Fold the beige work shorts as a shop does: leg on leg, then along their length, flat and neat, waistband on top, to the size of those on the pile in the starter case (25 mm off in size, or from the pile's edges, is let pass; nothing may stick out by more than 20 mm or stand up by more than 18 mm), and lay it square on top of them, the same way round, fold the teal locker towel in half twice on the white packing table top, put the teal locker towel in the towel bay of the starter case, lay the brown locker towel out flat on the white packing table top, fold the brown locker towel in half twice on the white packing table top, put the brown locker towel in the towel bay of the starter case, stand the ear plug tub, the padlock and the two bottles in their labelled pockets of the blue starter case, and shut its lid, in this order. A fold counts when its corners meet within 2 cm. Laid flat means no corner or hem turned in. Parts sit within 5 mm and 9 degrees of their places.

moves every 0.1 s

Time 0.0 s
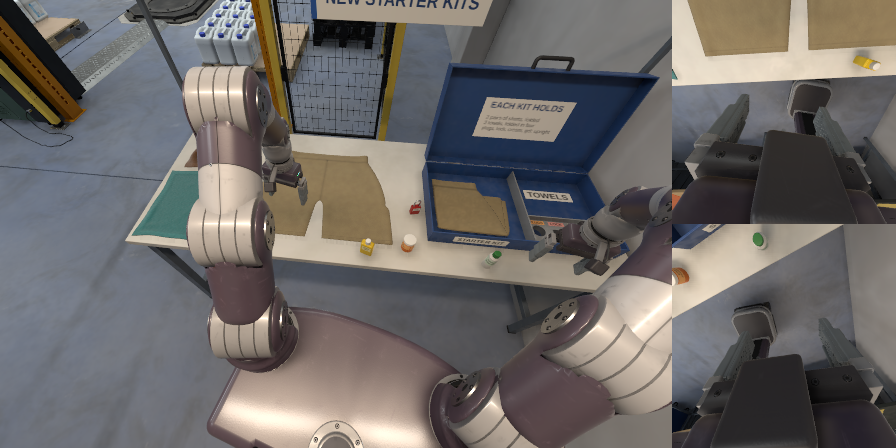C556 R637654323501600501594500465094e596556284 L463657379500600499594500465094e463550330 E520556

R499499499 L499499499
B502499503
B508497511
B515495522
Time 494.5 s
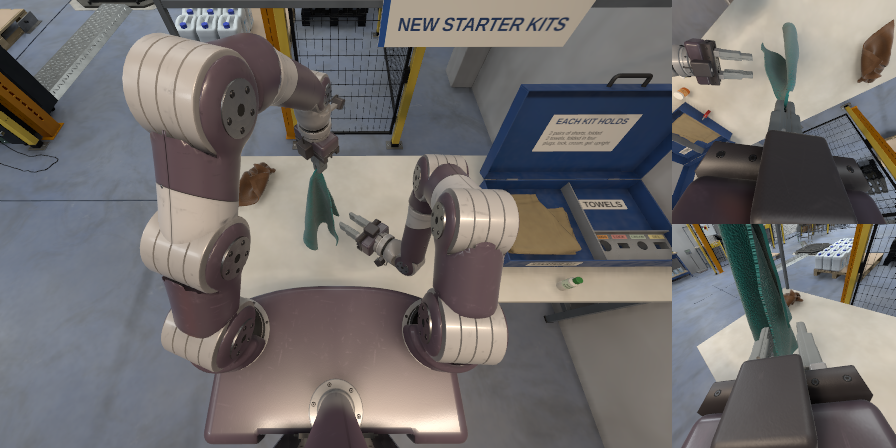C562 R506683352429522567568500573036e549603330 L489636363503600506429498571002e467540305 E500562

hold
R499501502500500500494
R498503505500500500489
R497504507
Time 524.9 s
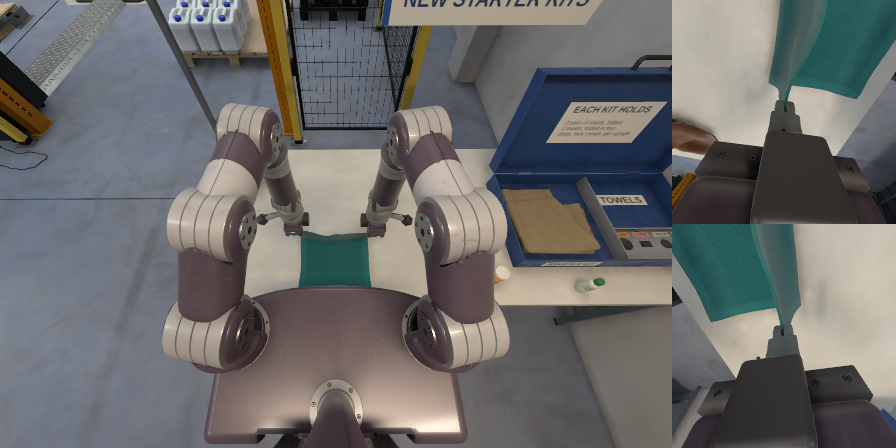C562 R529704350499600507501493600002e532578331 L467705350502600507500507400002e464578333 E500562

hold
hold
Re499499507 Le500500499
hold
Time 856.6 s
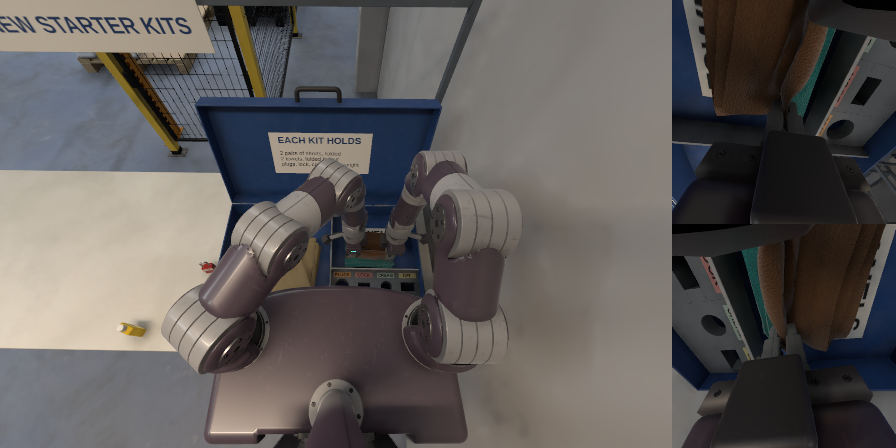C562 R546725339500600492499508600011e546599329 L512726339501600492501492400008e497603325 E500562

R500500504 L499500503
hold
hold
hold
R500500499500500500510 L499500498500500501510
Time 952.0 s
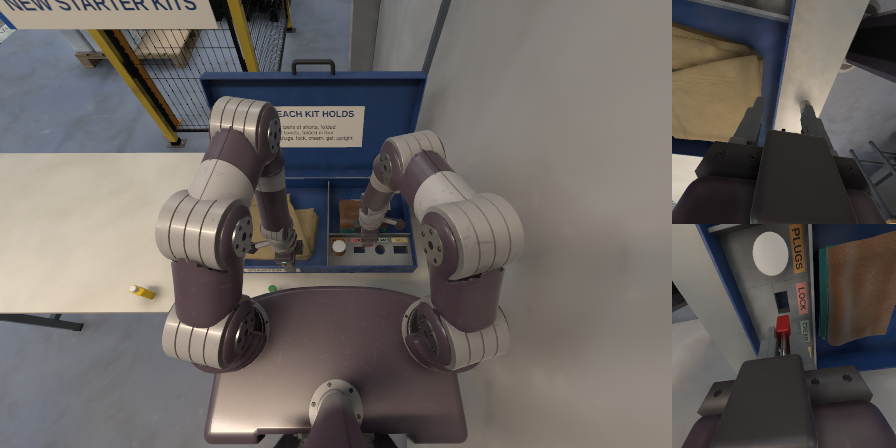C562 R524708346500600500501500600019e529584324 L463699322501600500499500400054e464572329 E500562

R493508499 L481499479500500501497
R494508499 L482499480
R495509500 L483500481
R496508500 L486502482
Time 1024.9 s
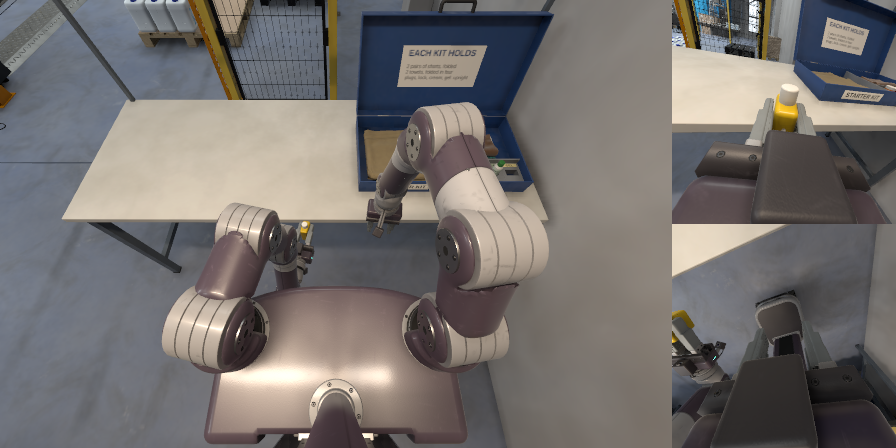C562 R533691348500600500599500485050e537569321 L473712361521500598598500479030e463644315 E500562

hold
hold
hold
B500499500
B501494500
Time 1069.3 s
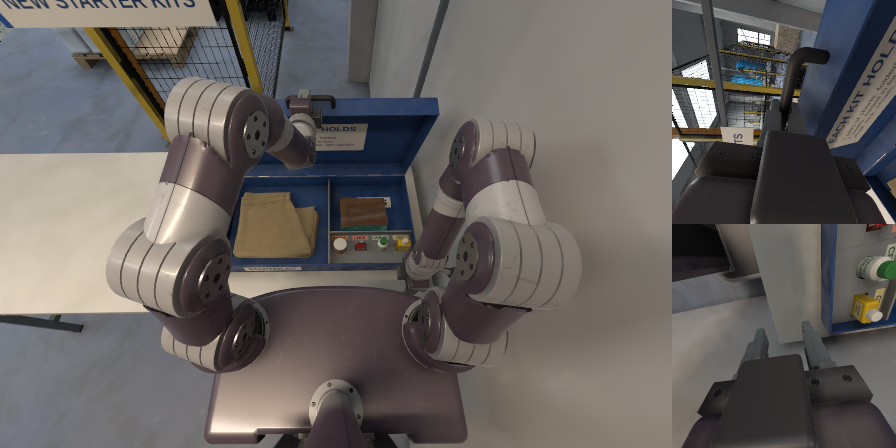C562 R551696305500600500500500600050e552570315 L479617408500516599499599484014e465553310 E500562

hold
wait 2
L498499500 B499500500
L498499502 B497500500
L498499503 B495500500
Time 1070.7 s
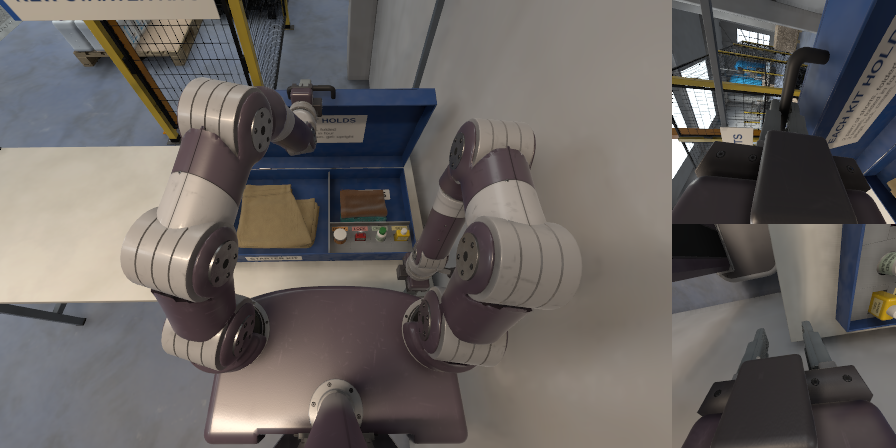C562 R551696305500600500500500600050e552570316 L479617419500516599499599484014e465556316 E500562

L497499512 B484500500
L497498513 B484500500
L497498513 B484500500
L497498514 B484500500
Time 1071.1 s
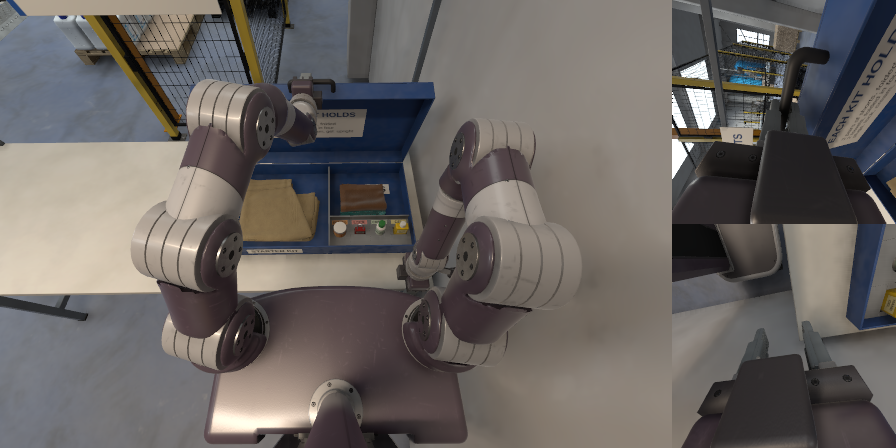C562 R551696305500600500500500600050e552570316 L479617426500516599499599484014e466559320 E500562

L497498513 B484499500
L497498513 B484499500
L498498513 B484500500
L498498512 B485500500
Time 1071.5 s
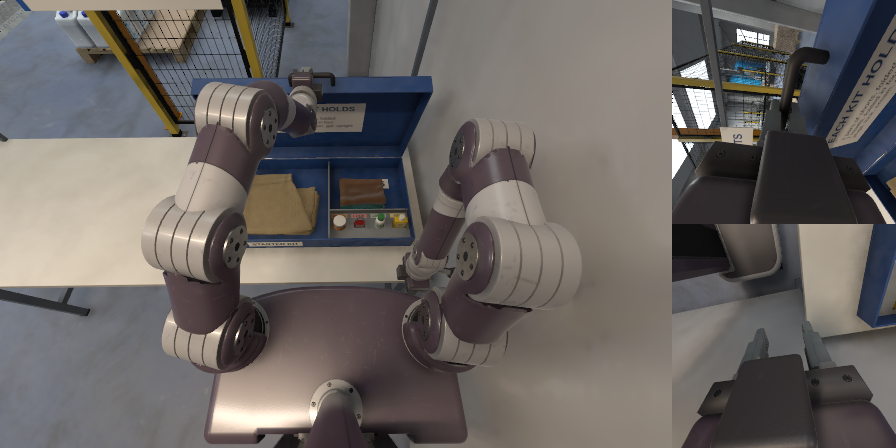C562 R551696305500600500500500600050e552570316 L479617433500516599499599484014e465562323 E500562

L498498511 B486500500
L498498510 B487500500
L498498509 B488500500
L498498508 B489500500
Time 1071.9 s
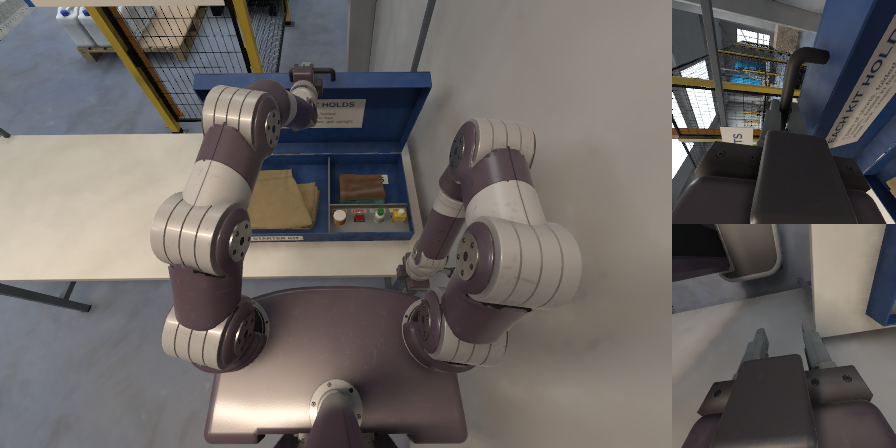C562 R551696305500600500500500600050e552570315 L479617438500516599499599484014e466566326 E500562

L498498507 B490500500
L498498505 B492500500
L498498504 B493500500
L498497503 B495500500
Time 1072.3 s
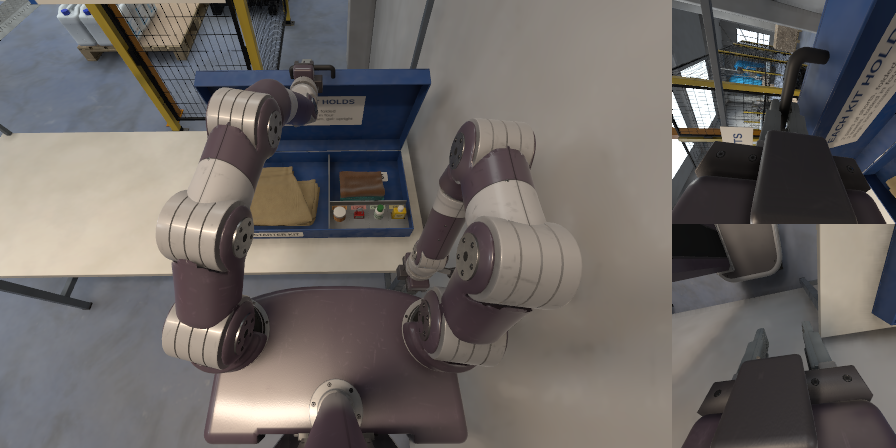C562 R551696305500600500500500600050e552570315 L479617441500516599499599484014e466568328 E500562

L498497501 B497500500
hold
hold
L499498497500500500500
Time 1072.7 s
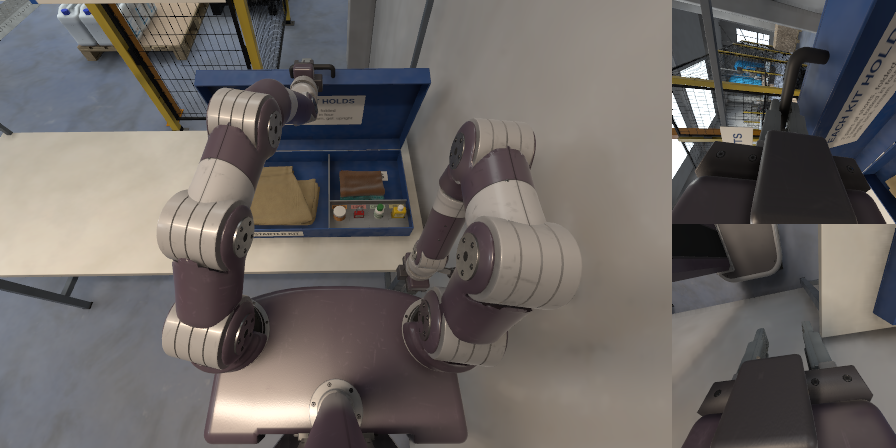C562 R551696305500600500500500600050e552570315 L479617441500516599499599484014e466568328 E500562

L499499492
L499501486500500499500
L498503481
L498504478498500499500
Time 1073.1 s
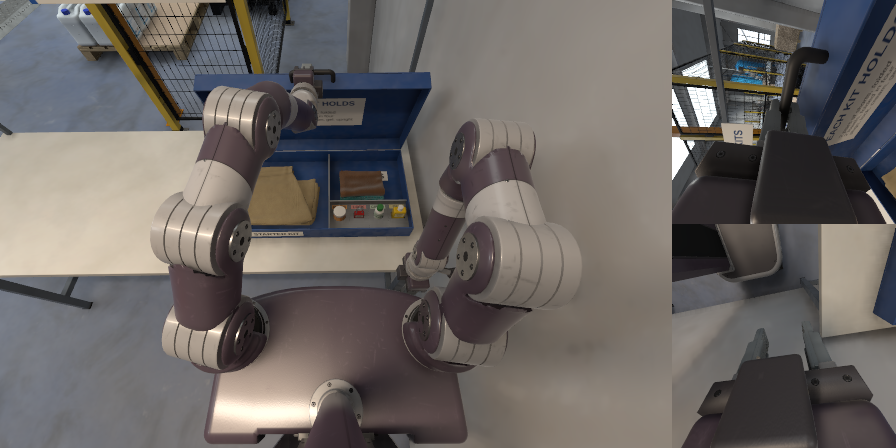C562 R551696305500600500500500600050e552570315 L479618436500516599499599484014e466566325 E500562

L499505476
L499506474
L499507472498500499500
L498509472497500499500
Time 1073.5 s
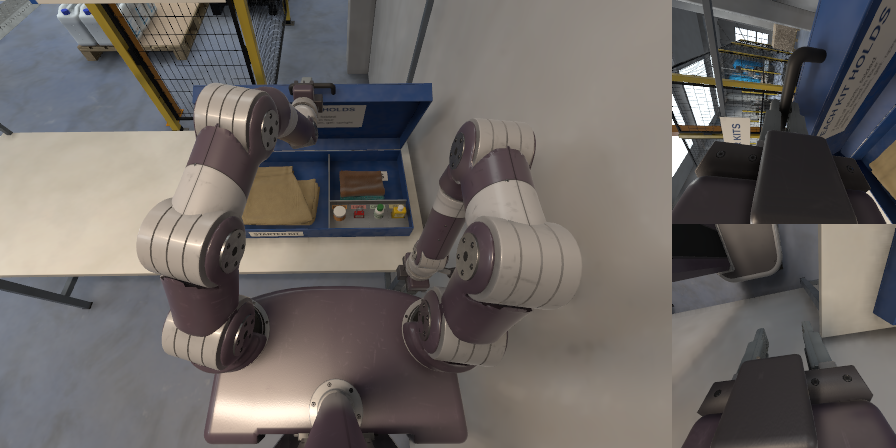C562 R551696305500600500500500600050e552570315 L479621424500518598499598482014e466562320 E500562

L498511470497501499500
L498513469497500499500
L498514469496500499500
L498516469495500499500
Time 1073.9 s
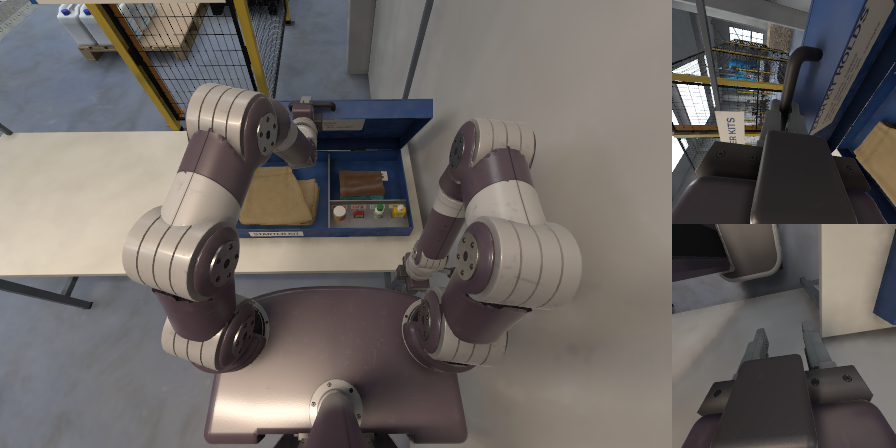C562 R551696305500600500500500600050e552570315 L479627412500521598499598479014e466559316 E500562

L498517469494500499500
L498519470494500499500
L498520471494500499500
L498521472494500499500
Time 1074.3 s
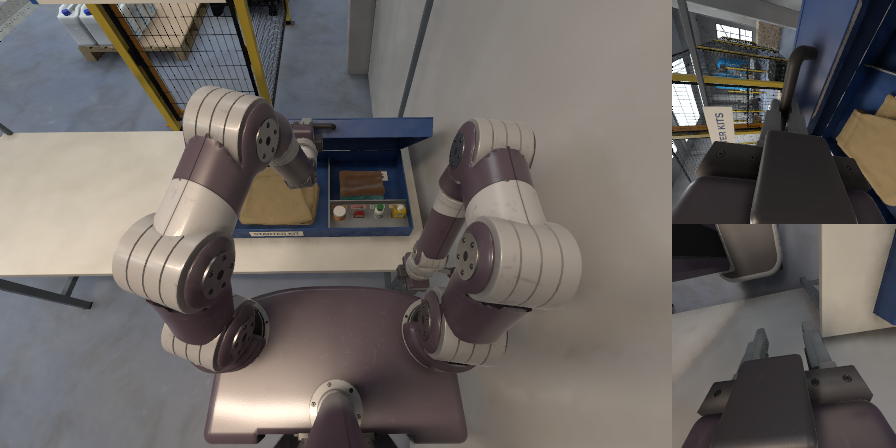C562 R551696305500600500500500600050e552570315 L479635399500529596500596471014e467557313 E500562

L498521474494500499500
L498521476494500500500
L498520478495500500500
L498520479494500500500
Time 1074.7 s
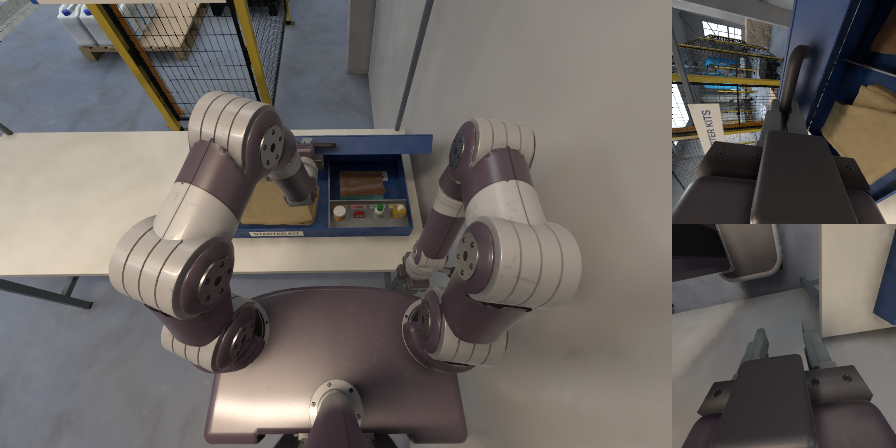C562 R551696305500600500500500600050e552570315 L479643389500535594500594465014e469558311 E500562

L498519482495500500500
L498517484496500500500
L498515487496500500500
L498513489
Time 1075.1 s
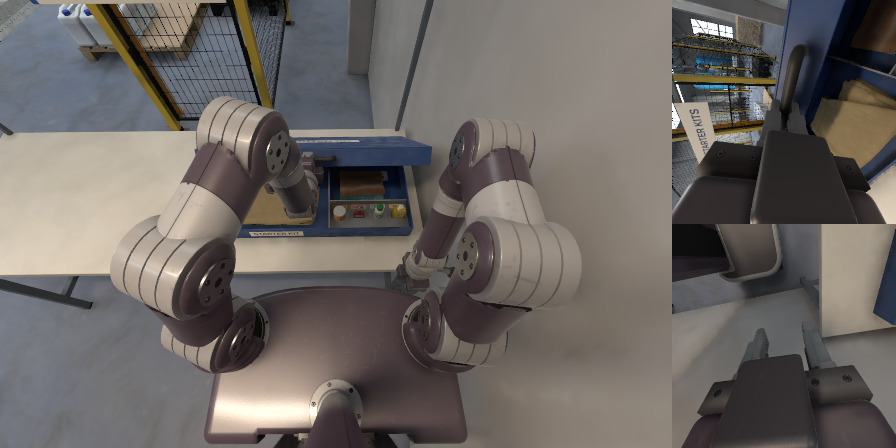C562 R551696305500600500500500600050e552570315 L479649383500540592500592460014e471559311 E500562

L498508493498500500500
hold
hold
L498505496498500500500
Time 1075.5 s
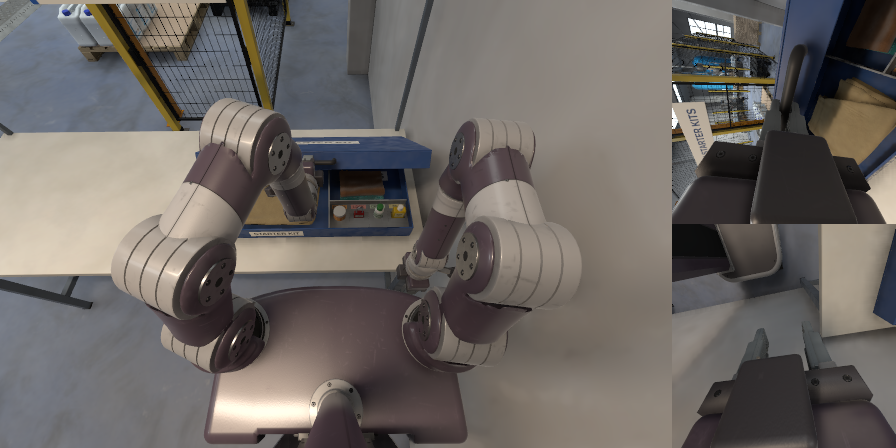C562 R551696305500600500500500600050e552570316 L479650382500541591500591459014e471560311 E500562

L498510492497500500500
L498513489497500500500
L498515487496500500500
L498518486495500500500
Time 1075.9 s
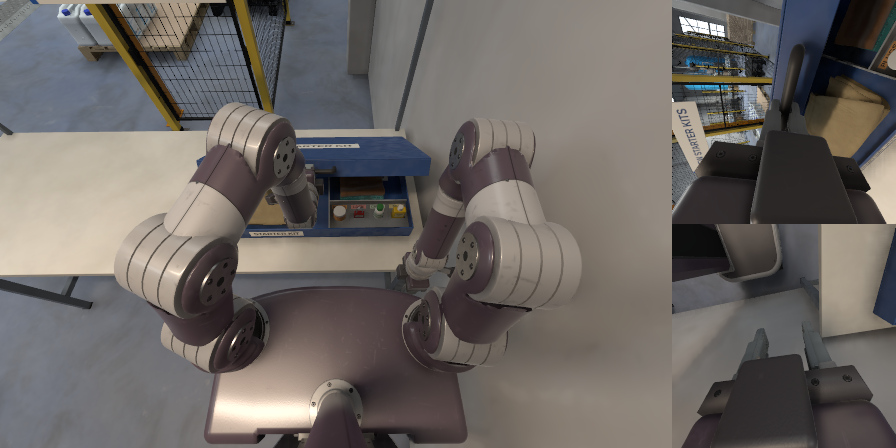C562 R551696305500600500500500600050e552570315 L479656377501545589500589455014e472562312 E500562

L498520485495500500500
L498522484495500500500
L498525483494500500500
L498526484494500500500
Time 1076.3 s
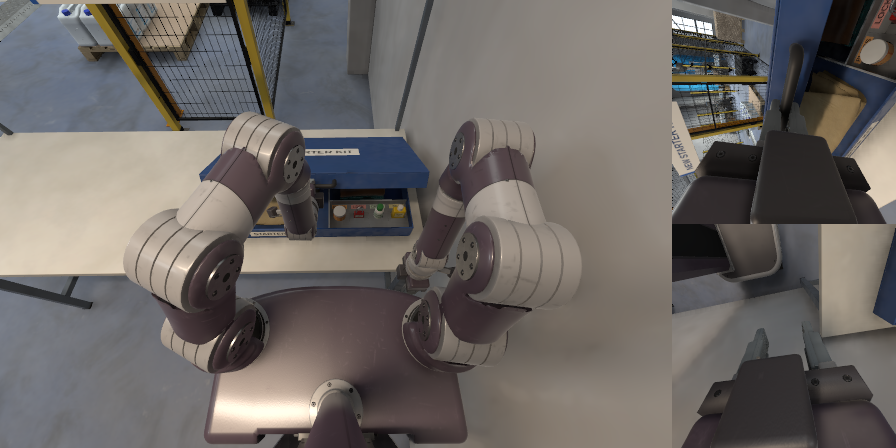C562 R551696305500600500500500600050e552570316 L479666371501551586500586449014e475567313 E500562

L498527484494500501500
L498528484494499501500
L498529485493500501500
L498530486494500501500
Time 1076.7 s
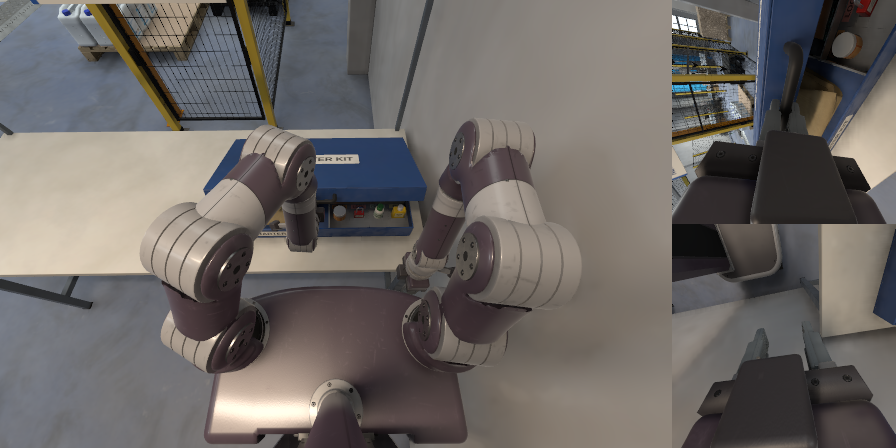C562 R551696305500600500500500600050e552570316 L479678365501557582500582443014e478574316 E500562

L498529487494500501500
L498529488494500501500
L498529489495500501500
L498528490495500501500
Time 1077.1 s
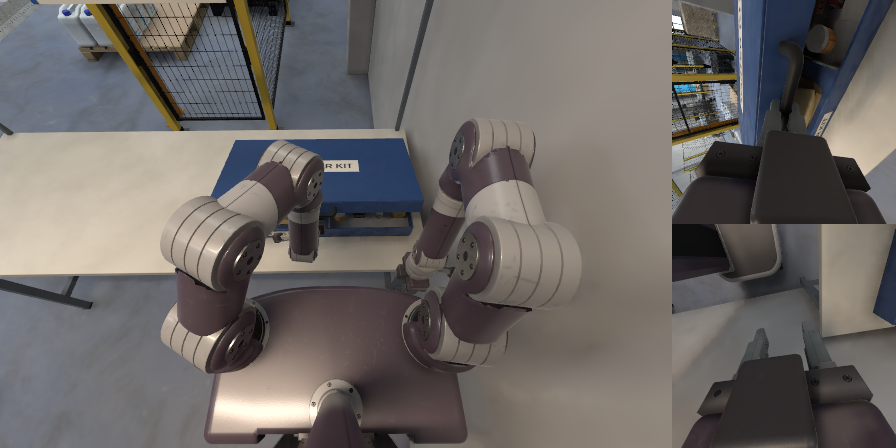C562 R551696305500600500500500600050e552570316 L479691360501562578501578438014e480584318 E500562

L498527491495500501500
L498526493495500501500
L498524494495500501500
L498521495496500501500
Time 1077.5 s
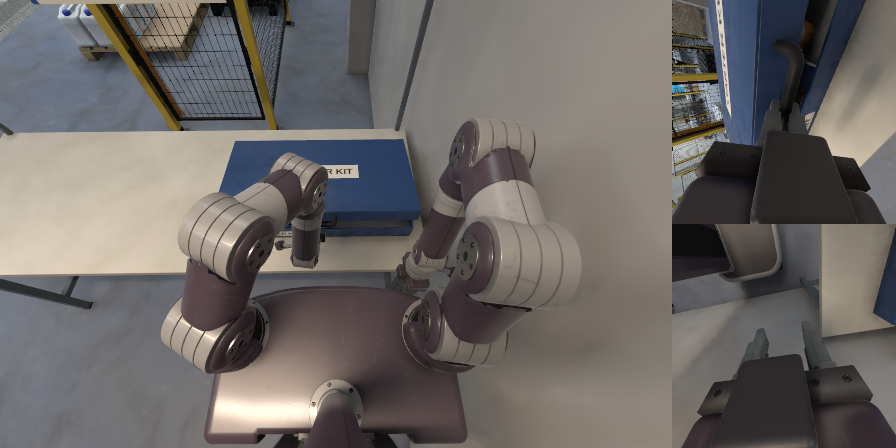C562 R551696305500600500500500600050e552570316 L479700357501566575501575434014e482593320 E500562

L498519496497500501500
L498516497497500501500
L498512497497500502500
L498506498
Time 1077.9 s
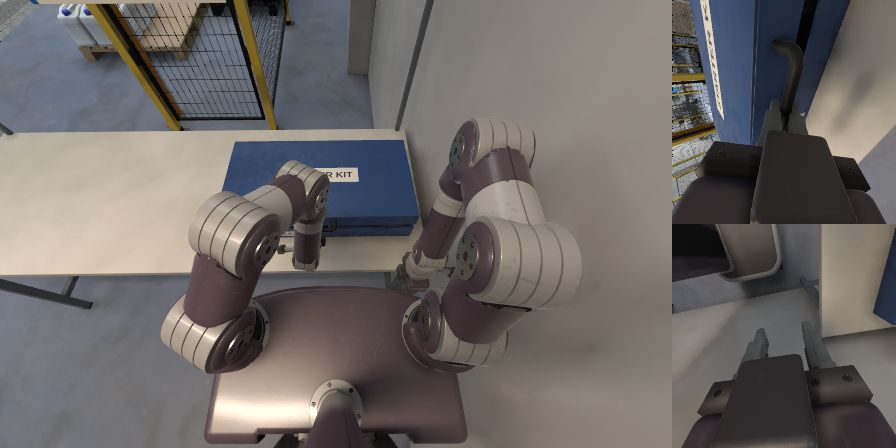C562 R551696305500600500500500600050e552570315 L479708356501569573501573431014e482599321 E500562

L498502499
hold
hold
L498501499
L498503499499500501500
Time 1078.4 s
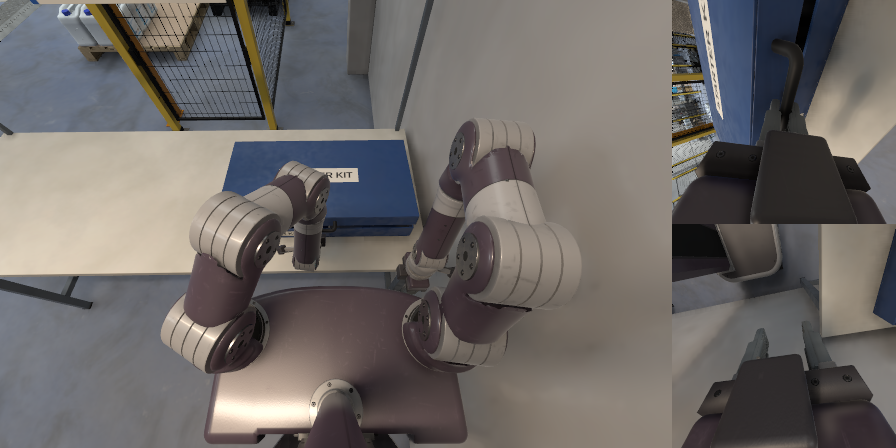C562 R551696305500600500500500600050e552570315 L479709356501569572501572431014e482600321 E500562

L498504499
L498505499
L498506499498500501500
L498507499
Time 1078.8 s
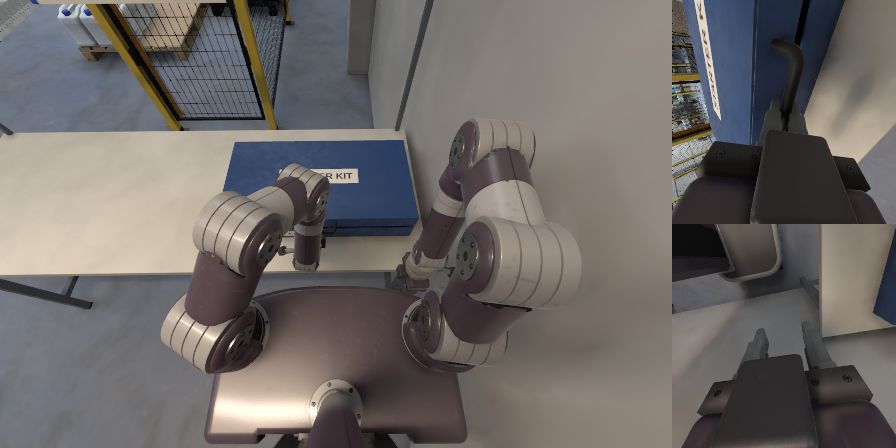C562 R551696305500600500500500600050e552570316 L479711356501570572501572430014e482602321 E500562

L498506499
L498505499
L498504499499500501500
L498504499
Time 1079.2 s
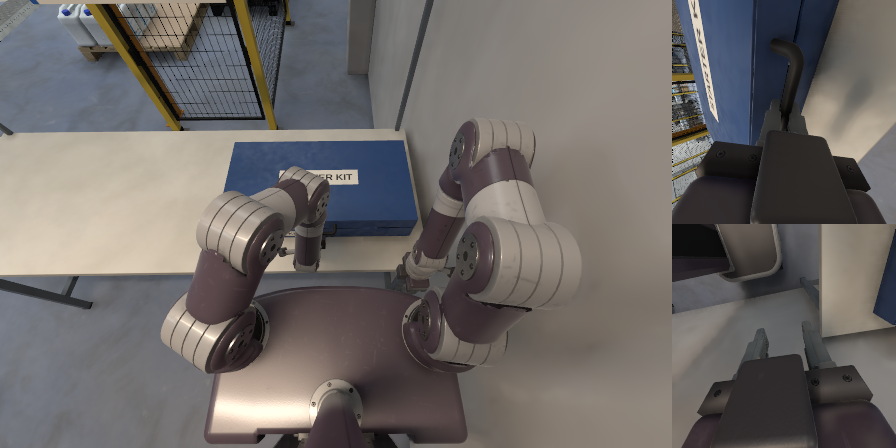C562 R551696305500600500500500600050e552570315 L479714355501570571501571430014e482604322 E500562

hold
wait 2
L498500499499500501500
L498501499
L498501499
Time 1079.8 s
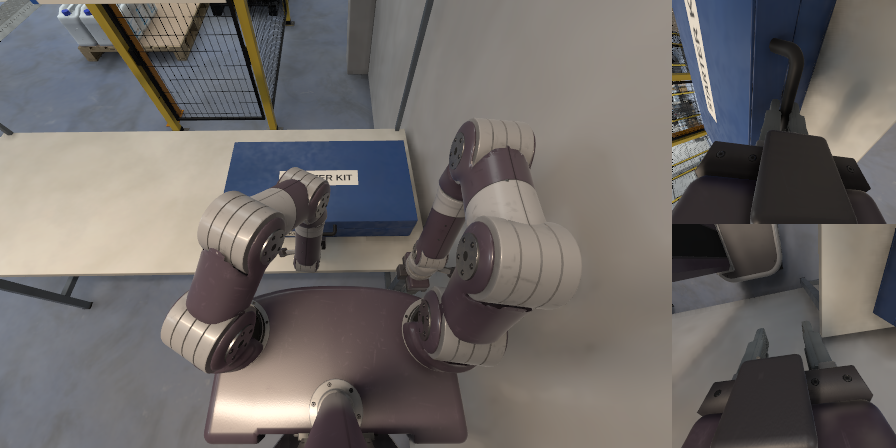C562 R551696305500600500500500600050e552570315 L479715355501571570501570429014e482605322 E500562

hold
hold
L498501499
L498503499499501501500
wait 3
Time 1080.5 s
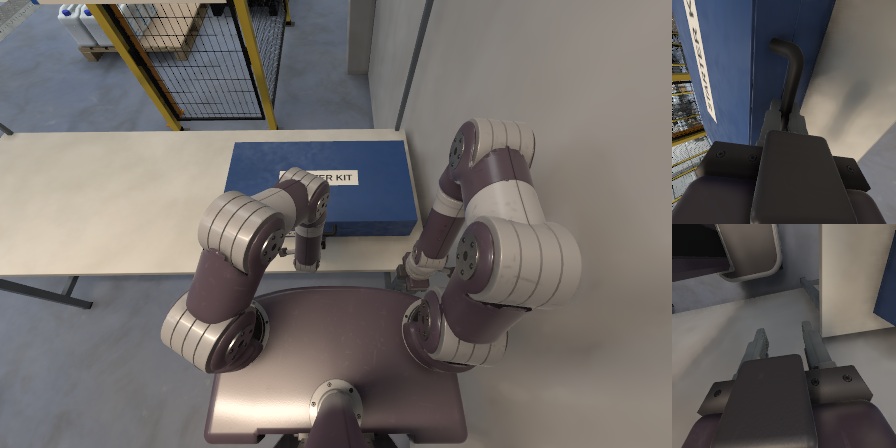C562 R551696305500600500500500600050e552570316 L479715356501571570501570429014e482605322 E500562

L498502499499501501510
L498501500500500501514
L499500500
L500499498
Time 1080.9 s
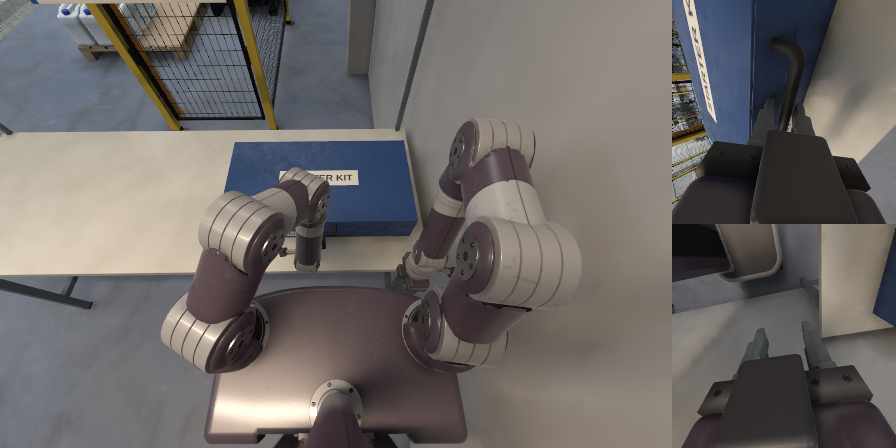C562 R551696305500600500500500600050e552570315 L479715355500571570501570429028e483605321 E500562

L499497495499501501500
L499495493498501500500
L500493492498500500500
L499492491498500500500
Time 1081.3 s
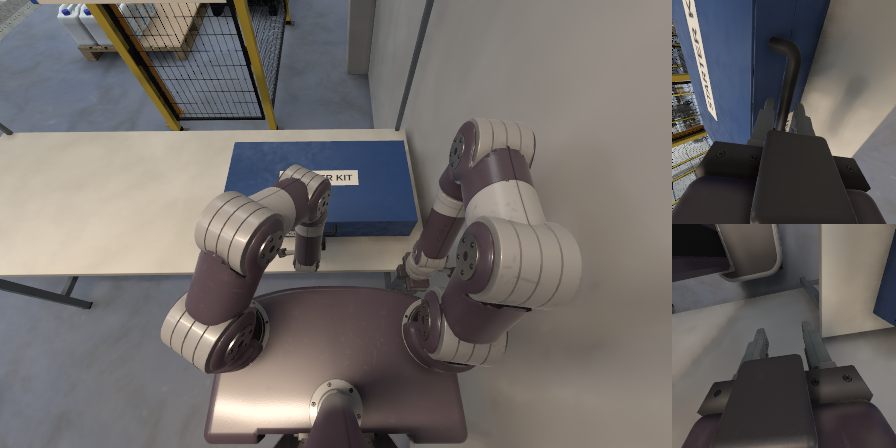C562 R551696305500600500500500600050e552570315 L479713353500573568500568427028e483602321 E500562

L499491490498500500500
L499490489498500500503
L500487489497500500500
L499486489495500500508
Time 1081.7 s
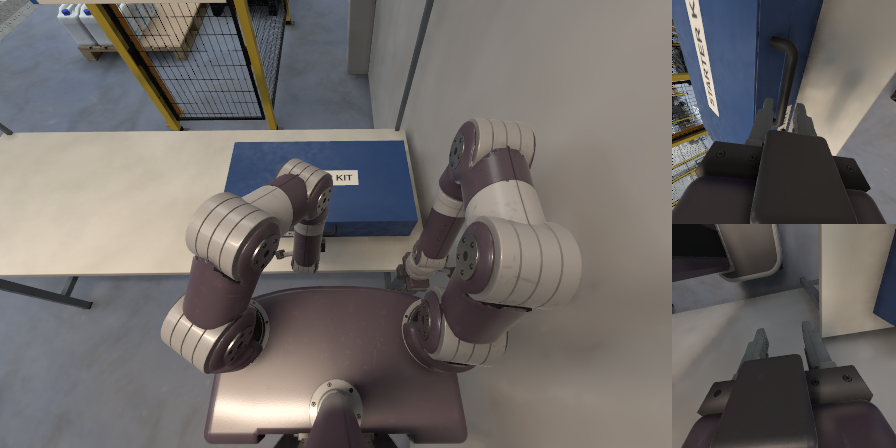C562 R551696305500600500500500600050e552570315 L479708348500576565500565424039e484597319 E500562

L497485489493500499500
L494483489491500499508
L490482489490500499500
L487481489490500499507
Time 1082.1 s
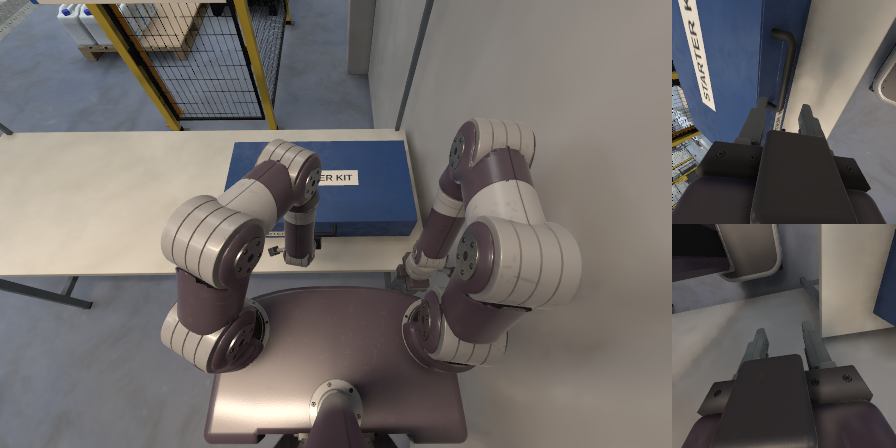C562 R551696305500600500500500600050e552570315 L476701344502584554501554416054e479585319 E500562

L485480489490501499500
L483480489490501499507
L482480491491500500500
L481481491491500500505
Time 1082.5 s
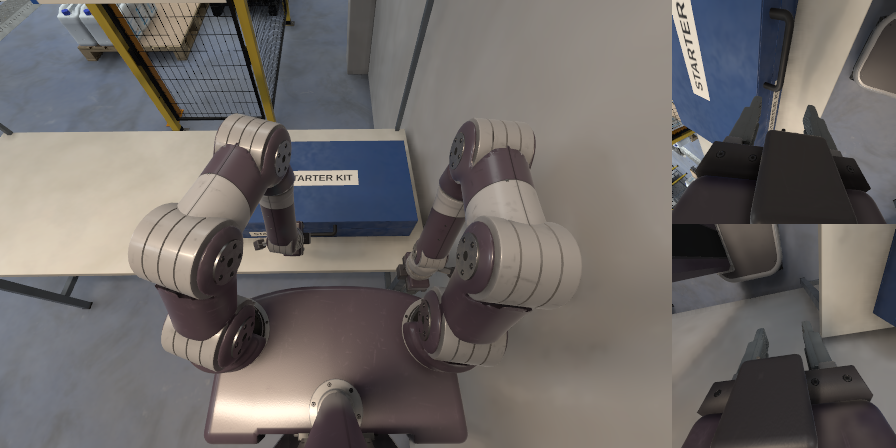C562 R551696305500600500500500600050e552570315 L469692340503591542500542409066e469571319 E500562

L481482492492500499500
L482483493493500500504
L484484494494500500500
L487487495495500500500
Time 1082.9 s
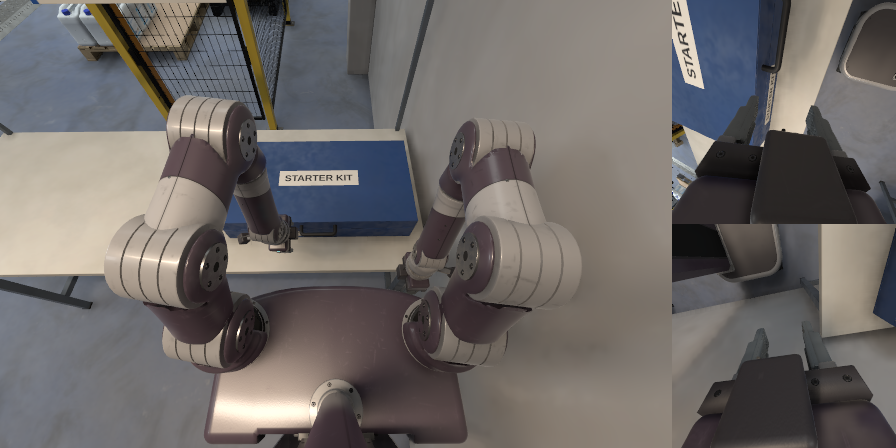C562 R551696305500600500500500600050e552570315 L462685337504594532501532405070e460561316 E500562

L493493497
L498497499
L499499499
hold
hold
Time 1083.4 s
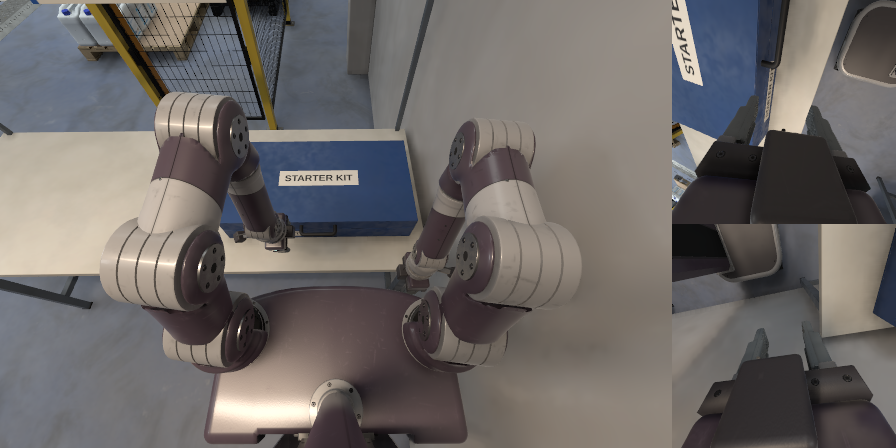C562 R551696305500600500500500600050e552570315 L460684336504595531500531405070e458559315 E500562

hold
L501500499
hold
L501499499
hold
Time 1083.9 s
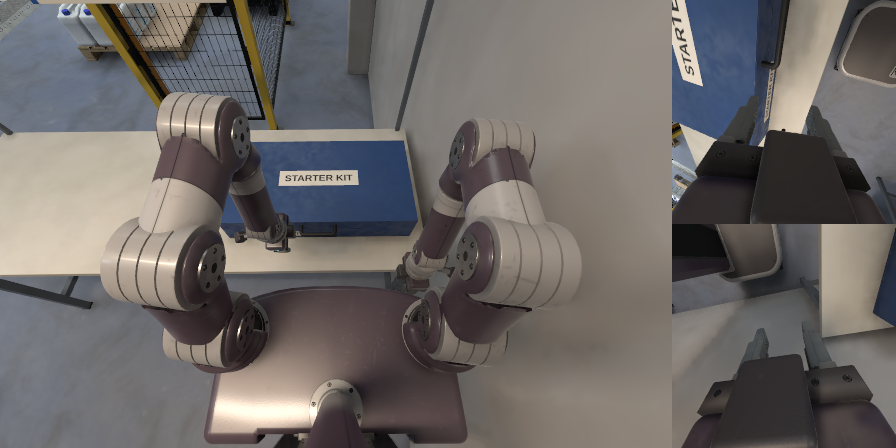C562 R551696305500600500500500600050e552570315 L461684336504595531501531405070e458559315 E500562

hold
hold
hold
hold
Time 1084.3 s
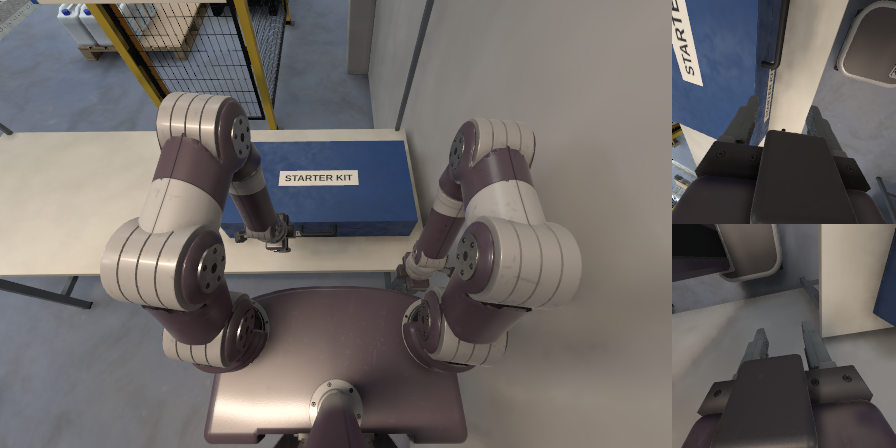C562 R551696305500600500500500600050e552570315 L461684337504595531500531405070e458559315 E500562

hold
hold
hold
hold
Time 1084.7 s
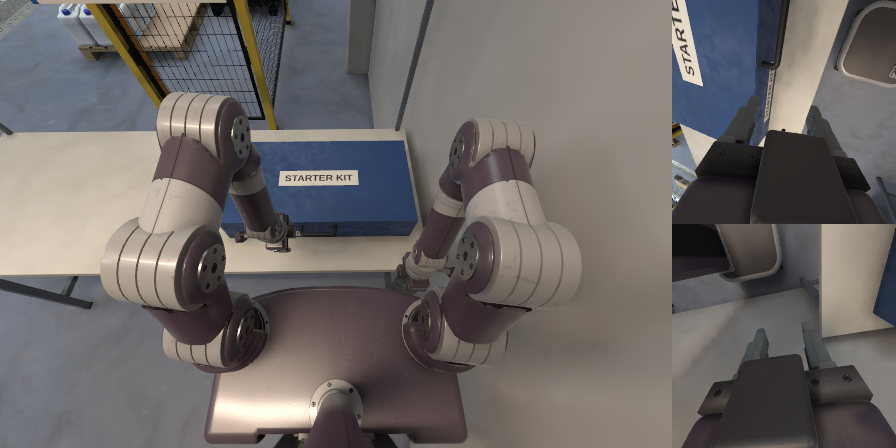C562 R551696305500600500500500600050e552570315 L461684336504595531500531405070e458559315 E500562

done
